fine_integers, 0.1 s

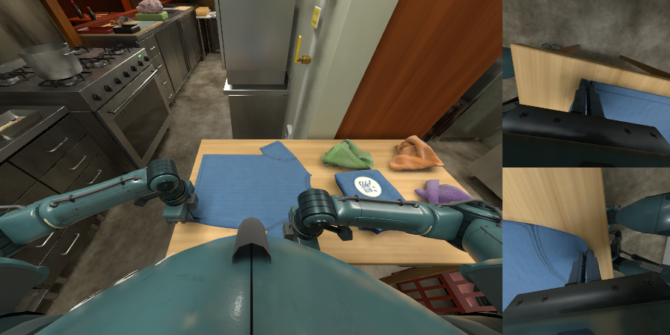R 258 -124 814, -1 0 -100, -100 0 1, 6. L 340 195 814, -1 -1 -100, 100 0 -1, 5. Base. Head 0 49. Camera 107 0 1317, 66 0 -75, 0 -100 0
25824,-12397,81443,22159,-22154,-106,550,34023,19535,81438,-22257,-22163,130,465,0,0,0,13,8511

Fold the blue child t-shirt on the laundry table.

26013,-12402,81147,22053,-22254,-111,52,34110,19616,81132,-22232,-22176,129,622,-20,-21,0,24,8509
